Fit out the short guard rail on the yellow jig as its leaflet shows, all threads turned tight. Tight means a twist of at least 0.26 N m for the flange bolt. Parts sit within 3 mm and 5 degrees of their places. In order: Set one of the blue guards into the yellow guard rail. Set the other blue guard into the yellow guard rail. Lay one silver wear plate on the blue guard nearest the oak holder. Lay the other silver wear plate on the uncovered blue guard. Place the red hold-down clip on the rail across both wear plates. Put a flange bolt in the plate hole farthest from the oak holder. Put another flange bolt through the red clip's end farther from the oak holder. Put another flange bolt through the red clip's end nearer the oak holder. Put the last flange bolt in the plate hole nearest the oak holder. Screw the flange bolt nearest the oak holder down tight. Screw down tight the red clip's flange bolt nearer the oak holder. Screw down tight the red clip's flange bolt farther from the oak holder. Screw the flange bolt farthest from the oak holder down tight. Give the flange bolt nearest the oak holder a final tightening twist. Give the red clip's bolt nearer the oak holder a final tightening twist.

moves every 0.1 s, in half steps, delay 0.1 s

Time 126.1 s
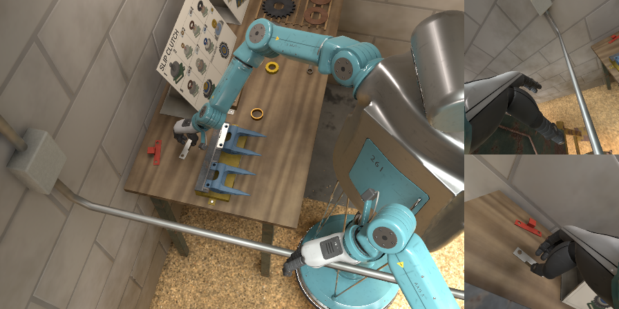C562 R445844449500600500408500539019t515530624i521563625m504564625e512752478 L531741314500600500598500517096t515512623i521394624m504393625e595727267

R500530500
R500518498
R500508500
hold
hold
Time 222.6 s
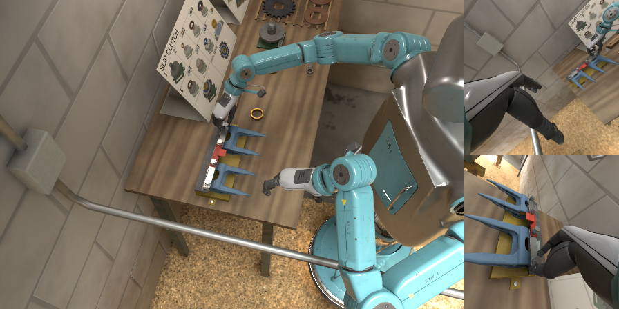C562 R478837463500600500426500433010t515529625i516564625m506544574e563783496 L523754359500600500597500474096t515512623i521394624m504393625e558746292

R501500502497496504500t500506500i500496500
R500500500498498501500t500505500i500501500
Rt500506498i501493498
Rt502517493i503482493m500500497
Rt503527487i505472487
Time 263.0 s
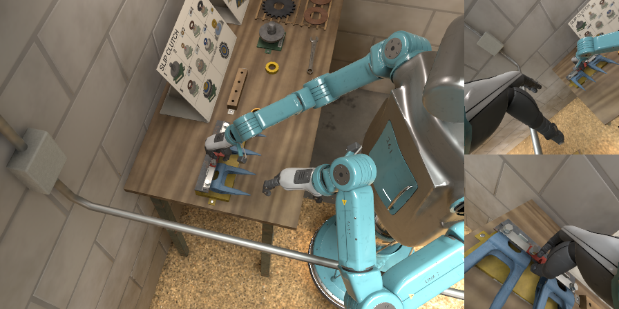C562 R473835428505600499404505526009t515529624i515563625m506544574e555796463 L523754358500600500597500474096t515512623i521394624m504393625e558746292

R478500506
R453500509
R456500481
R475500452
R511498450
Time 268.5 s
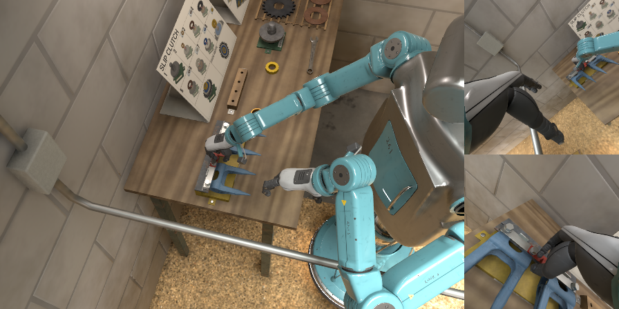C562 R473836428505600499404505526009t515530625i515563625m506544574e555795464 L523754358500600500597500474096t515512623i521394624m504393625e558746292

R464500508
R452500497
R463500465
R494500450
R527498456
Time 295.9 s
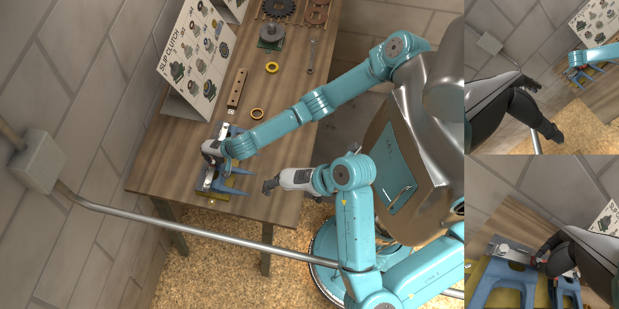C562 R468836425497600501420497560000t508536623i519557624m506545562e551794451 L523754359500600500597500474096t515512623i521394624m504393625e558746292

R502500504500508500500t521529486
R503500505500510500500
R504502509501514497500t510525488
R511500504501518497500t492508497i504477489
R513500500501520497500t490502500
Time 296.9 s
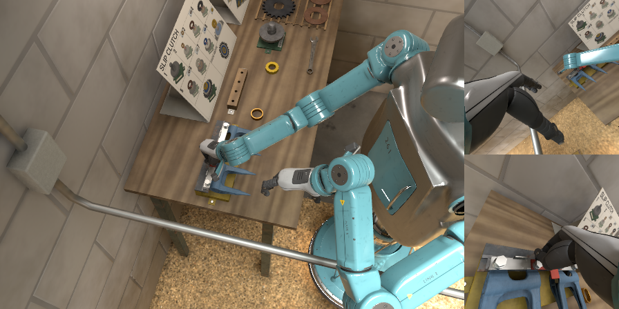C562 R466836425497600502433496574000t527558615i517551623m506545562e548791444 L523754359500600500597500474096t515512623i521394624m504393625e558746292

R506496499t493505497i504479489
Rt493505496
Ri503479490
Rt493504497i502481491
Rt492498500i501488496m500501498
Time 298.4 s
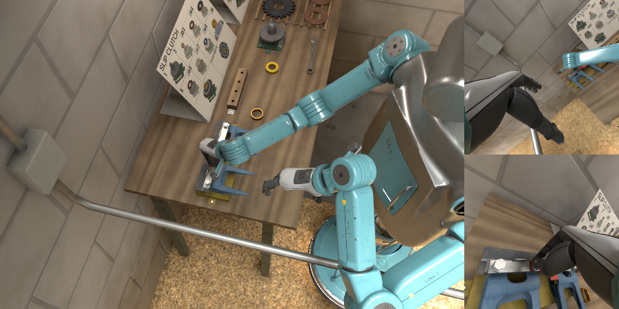C562 R466835425495600502434495575000t521542621i516554626m506544567e548791444 L523754359500600500597500474096t515512623i521394624m504393625e558746292

Rt496499502i500498499
Ri500500499
Rt496497502i500502500m500500502
Rt496492502i499506500m500500504
Rt495488502i498509500m500500502
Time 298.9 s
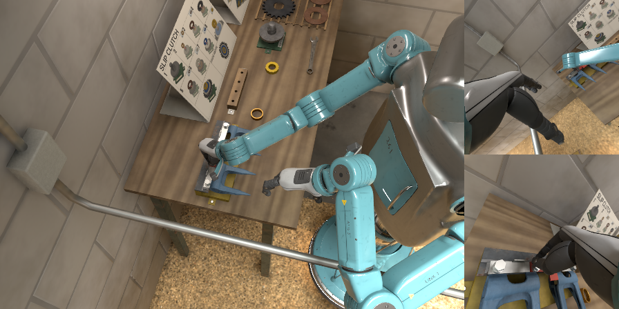C562 R465834425495600502434495575000t520542622i516555626m506544569e548791444 L523754359500600500597500474096t515512623i521394624m504393625e558746292

Rt495487502i499509499m500500502
Rt495489502m500500502
Rt495492501i500503500
Rt495495500m500500502
R500500500500498500500m500500502
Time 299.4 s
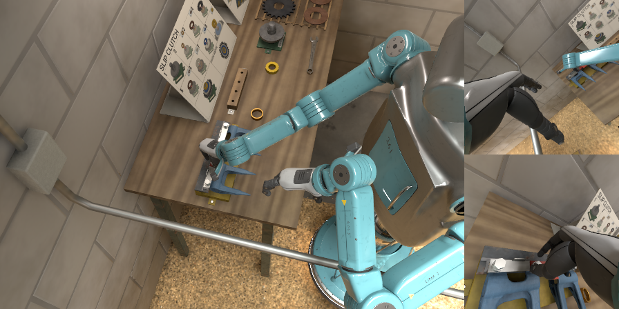C562 R466835425496600502434496575013t515526625i515564625m506544572e548791444 L523754359500600500597500474096t515512623i521394624m504393625e558746292

R502502499499486498500t500502500
R506504499501472497500t502504500
R507504501501456497500
R505502502498442496500
R504502503498428496500
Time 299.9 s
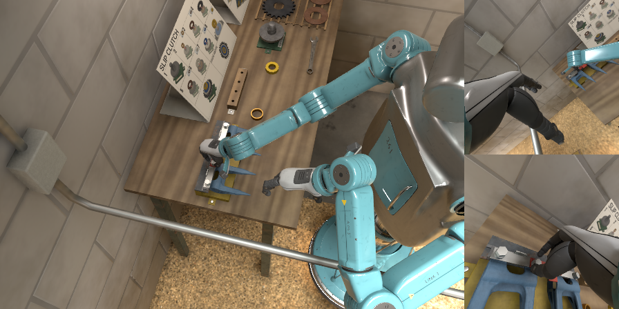C562 R467836425497600501417497556011t515529625i515565625m506544574e550793449 L523754359500600500597500474096t515512623i521394624m504393625e558746292

R504502503499420498500
R503500501499426498500
R503500501499440498500
R501500502499458498500
R500500500499474498500
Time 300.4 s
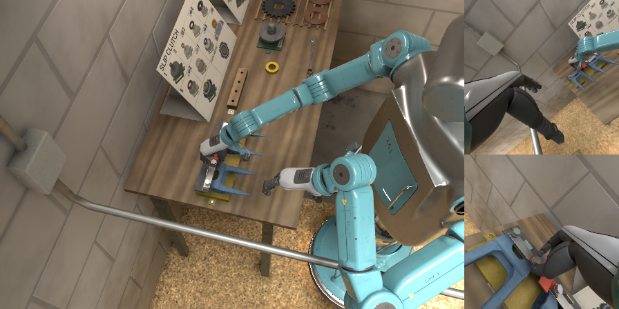C562 R468836426499600500400499496010t515529625i515565625m506544574e554794466 L523754359500600500597500474096t515512623i521394624m504393625e558746292

R500498500499486498500
hold
hold
R500502500500494504500t500502500i500498500e502498513
R502502499499490507500t500505500i500495500
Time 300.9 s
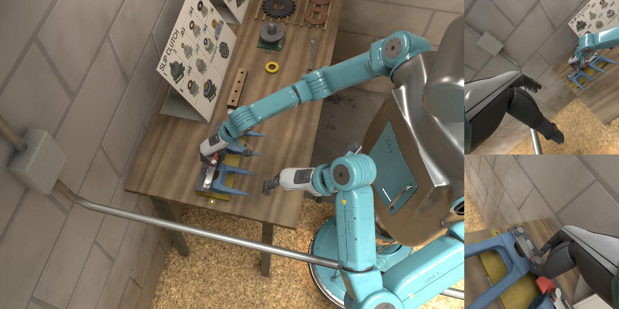C562 R468836426500600500401500486010t515529625i515565625m506544574e554793469 L523754359500600500597500474096t515512623i521394624m504393625e558746292

R503502501498492505500t500505500i500495500
Rt500505500i501495500
R500500500t500501500i500498500
Rt501511496i502488496m500500499
Rt502522491i504477490m500500497
Rt503530486i506470485
R500500500500502500500m500500497
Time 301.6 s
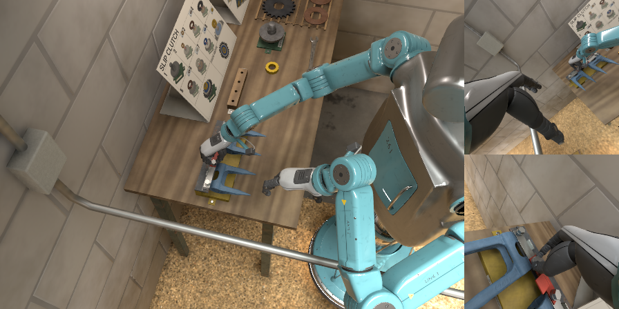C562 R468836426496600499402496481001t516535624i516559625m507544572e554793471 L523754359500600500597500474096t515512623i521394624m504393625e558746292

R500500500500516500500m500500497
R500500500500530500500m500500497
R500500500500536500500m500500497
R500500500500536500500
R501500502502534499500t506528487m500500497
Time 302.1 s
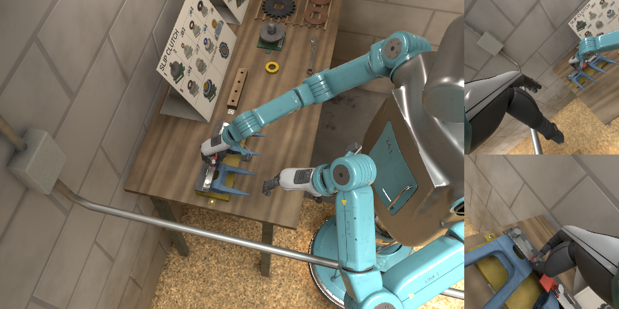C562 R468836425496600500400496503001t513536624i516559625m507544568e555795467 L523754358500600500597500474096t515512623i521394624m504393625e558746292

R499500503502530499500
R499500503500526500500t508528487m500500497
R502500504500522500500
R502500504502522499500t510529487m500501498
R500500504502522499500
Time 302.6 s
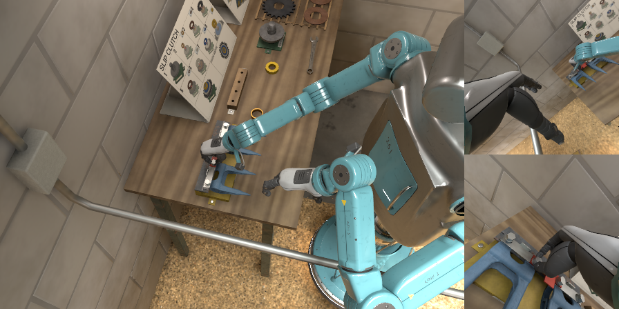C562 R468836425496600500404496527000t510536623i516558625m507544564e555796460 L523754358500600500597500474096t515512623i521394624m504393625e558746292

R502500504500522500500t512529487m500501499
R502500504500522500500
R502500504502522499500
R503500505502520499500t515529487i505473487
R503500505502516499500
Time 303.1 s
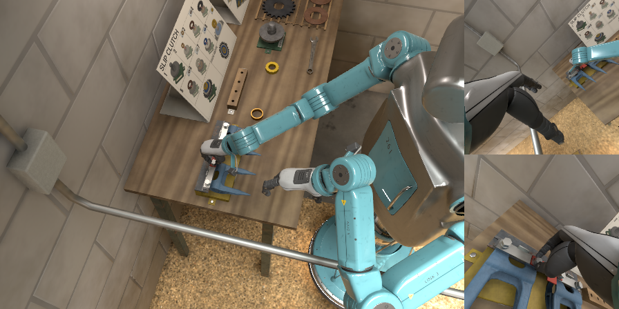C562 R468836425496600501411496545000t508536623i517558625m507545563e553796454 L523754358500600500597500474096t515512623i521394624m504393625e558746292

R503500505502512499500
R503500505500508500500t518529487
R503500505499508498500
R504500505501508497500
R504500505502508499500t520530486i505474488
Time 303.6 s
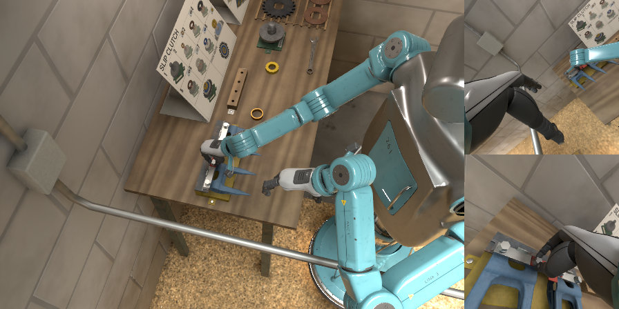C562 R468836425497600501415496553001t507536623i517557625m507545563e553795451 L523754358500600500597500474096t515512623i521394624m504393625e558746292

R504500505502508499500
R504500505500510500500
R503500505500510500500
R504500505501510497500t522530485
R503500501500498500500
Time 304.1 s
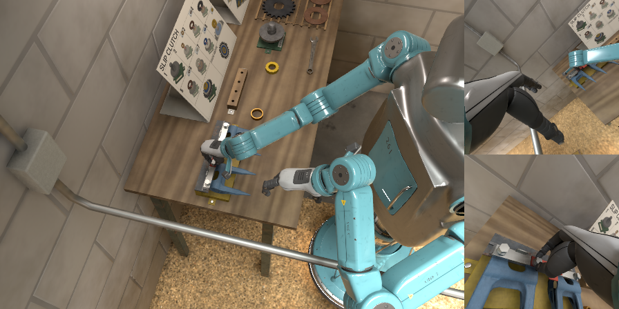C562 R468836425496600502419496558001t507536623i517557625m507545563e552795449 L523754358500600500597500474096t515512623i521394624m504393625e558746292

hold
hold
hold
Ri505475488
R500500500500500500500
hold
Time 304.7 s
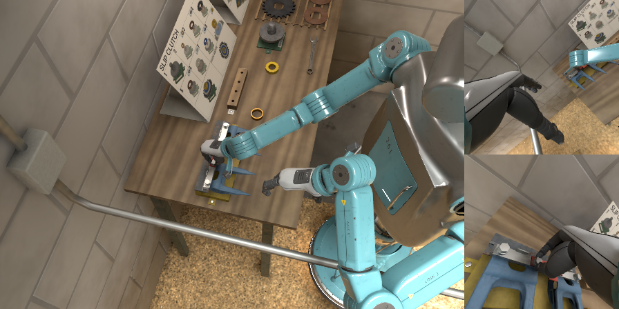C562 R468836425496600502417496556001t507536623i516557625m507545563e552795450 L523754359500600500597500474096t515512623i521394624m504393625e558746292

hold
hold
Rt514524491i504482492
Rt507508498i501494498
Rt500499500i499501500
Rt499498500i497502500
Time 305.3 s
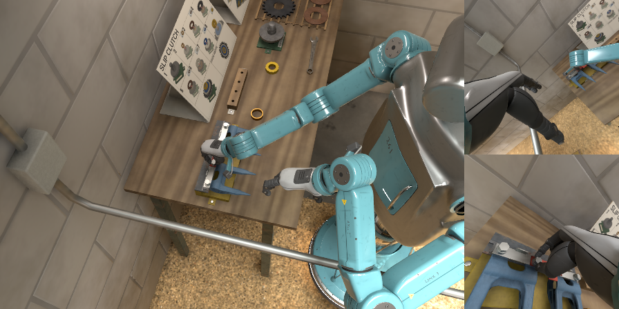C562 R468836425496600502417496556001t508536623i520557625m507545563e552795450 L524754359500600500597500474096t515512623i521394624m504393625e558746292

Rt501498500i499502500
Rt502498500i499502500
Rt503495500i499504500m500500502
Rt506495501i498505500m500501504
Rt506497501m500499505
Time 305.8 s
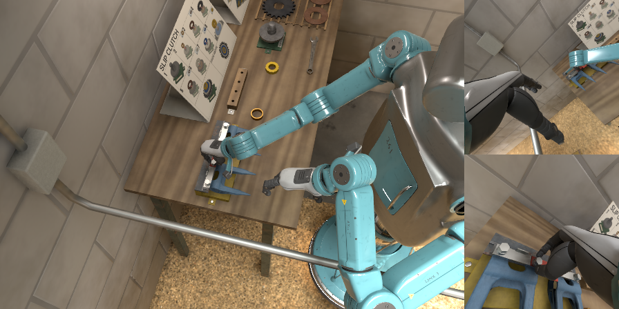C562 R468836425496600502417496556007t507531623i516561625m507545563e552795450 L524754359500600500597500474096t515512623i521394624m504393625e558746292

Rt505500501i499501500m500498507
R500496500t503501501
R500486500500502500500m499499505
R501474497499500498500t501501500m499500502
R498472486498492496500m500500502
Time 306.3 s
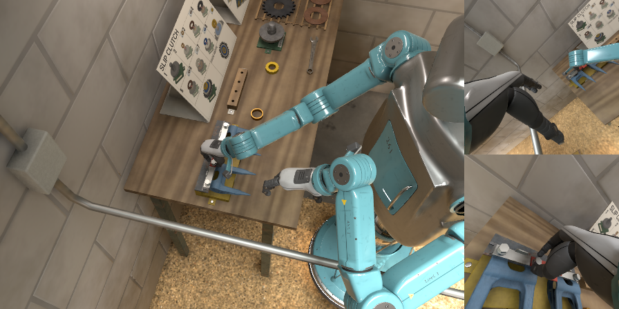C562 R468835425496600502418496557010t514529625i515565625m507543572e552795450 L523754359500600500597500474096t515512623i521394624m504393625e558746292

R492480470500484496500t501500500
R487490455499476494500
R486496447497470493500
R487498446497468493500
R487502451497472493500
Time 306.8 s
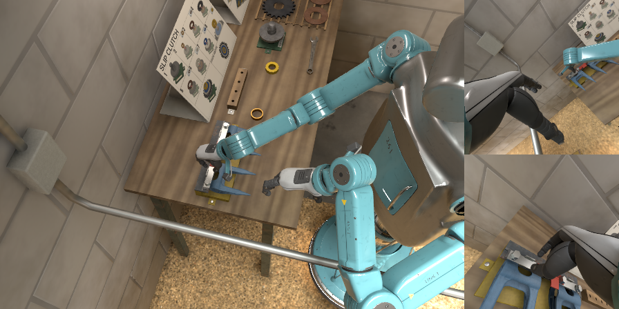C562 R465831416501600500409501542010t515529624i515565625m507543574e548792446 L523754359500600500597500474096t515512623i521394624m504393625e558746292

R490512460497480495500
R495524476498486496500
R497524488
R499518494
R511510481
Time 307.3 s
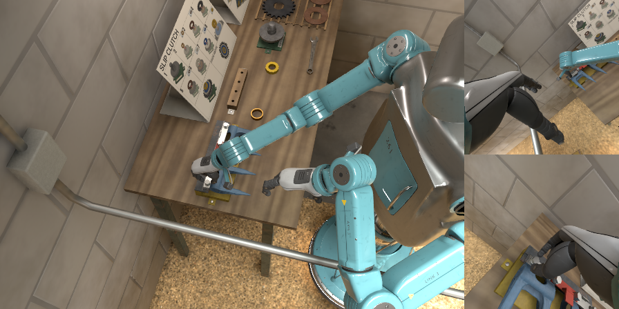C562 R463834407505600499404506526010t515529624i515565625m507543574e546789442 L523754359500600500597500474096t515512623i521394624m504393625e558746292

R523504473
R524502504
R517502541
R489504552i500493499
R465506534i500489498
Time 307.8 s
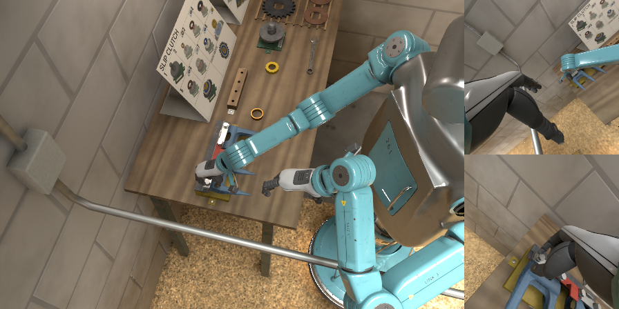C562 R466835406504600498403504525014t515529624i516573627m507543574e549792444 L523754358500600500597500474096t515512623i521394624m504393625e558746292

R459500484i500495499
R477500449i500499500
R512498452i500502501
R539498475t506506499i500502500
R541502520t502502500i500501500
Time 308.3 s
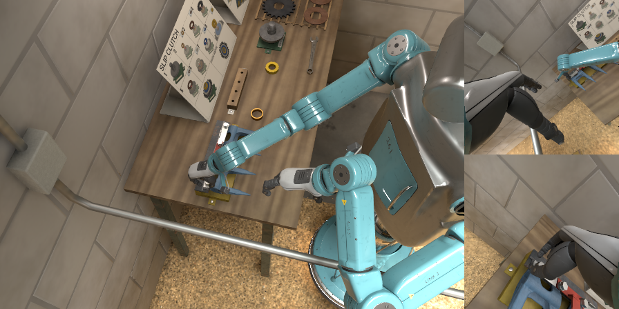C562 R462836404505600498404506526011t514527625i515563625m507543574e545787438 L523754358500600500597500474096t515512623i521394624m504393625e558746292

R523500551e519526553
R488504557
R463506542i498492499
R460498486500500500500i499495499
R479500448i500499500
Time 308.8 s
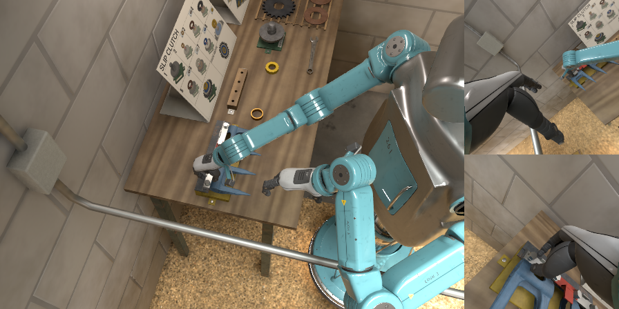C562 R463836411505600498404505526010t516529625i515565626m507543574e546789445 L524754359500600500597500474096t515512623i521394624m504393625e558746292

R513500449
R540498472t507505499
R541502520t502502499
R523500551t500501500
R488506557
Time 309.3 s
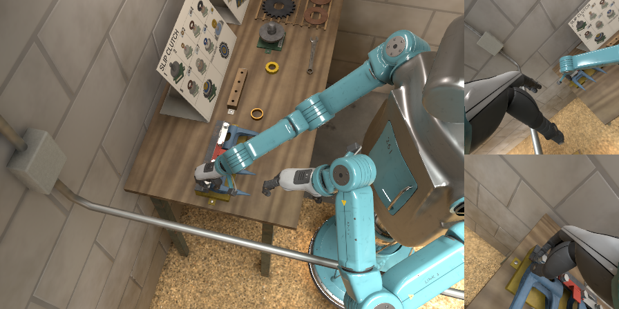C562 R466835403504600498403504525010t516529624i516566626m507543574e548791441 L523754358500600500597500474096t515512623i521394624m504393625e558746292

R463508542i497492498
R461498488
R479498448
R513500449i500501500
R540498472t507505499i500501500
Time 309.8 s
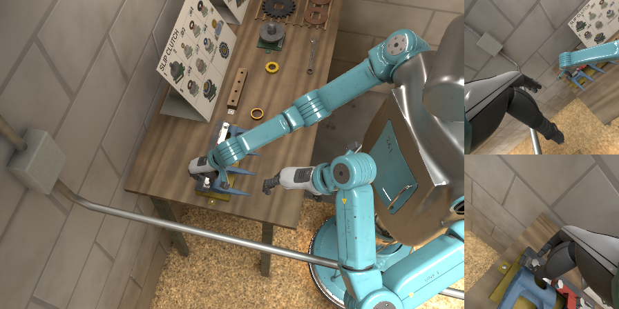C562 R461836407506600499404506526013t509525625i515564625m507543574e544786440 L524754359500600500597500474096t515512623i521394624m504393625e558746293

R541502520t502502499
R522500550
R488506554i499497499
R464508535i499490498
R460498486
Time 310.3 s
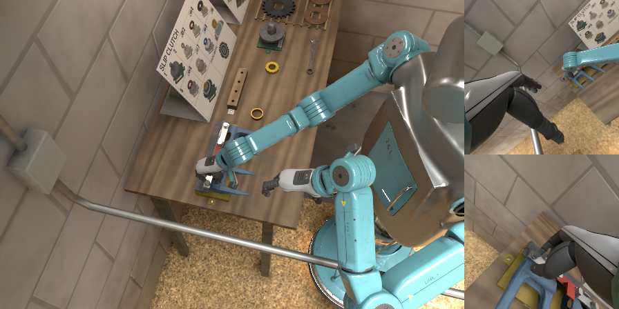C562 R466836410505600499403505525011t516530624i515568626m507543574e548792445 L523754358500600500597500474096t515512623i521394624m504393625e558746292

R477498449i500499500
R513498449t501501500
R538498468t506505500e519520502
R533502491t502502500
R513500498
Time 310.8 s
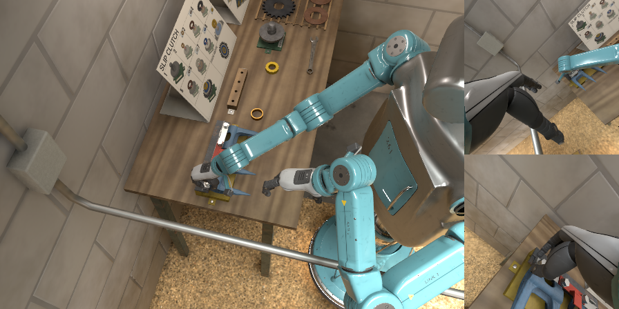C562 R464836402505600499403505526010t515529624i515564625m507543574e546789439 L523754358500600500597500474096t515512623i521394624m504393625e558746292

hold
hold
R508500530
R509500556
R487504560
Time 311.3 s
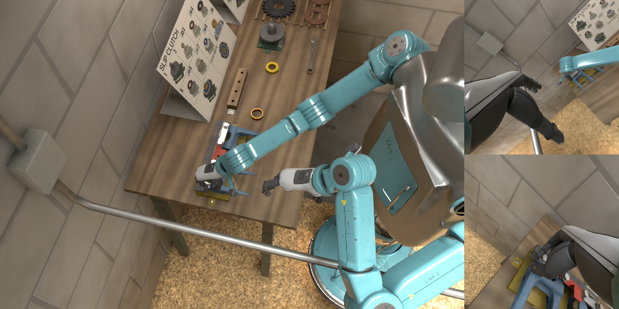C562 R466836403504600498403505525010t516529624i516564625m507543574e548791441 L523754358500600500597500474096t515512623i521394624m504393625e558746292

R461504552
R458504523t499500500
R479500461i498500500
R513498449
R540498467t506505500
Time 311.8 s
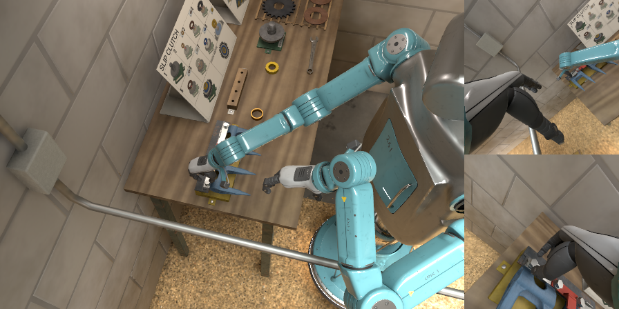C562 R461837408506600498404506526014t510525625i515564625m507543574e544786440 L524754360500600500596500474096t515512623i521394624m504393625e558746293

R540502518t503503500
R522502554t501501500i500499500
R489506556
R465508534i500491498
R459500484i500497499
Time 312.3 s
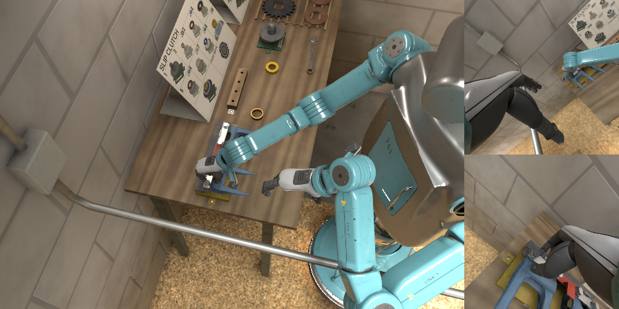C562 R466836410505600498403505525011t516529625i515567626m507543574e548792445 L523754359500600500597500474096t515512623i521394624m504393625e558746292

R477500449
R513498449
R539498475
R541502520
R523500551e516526552
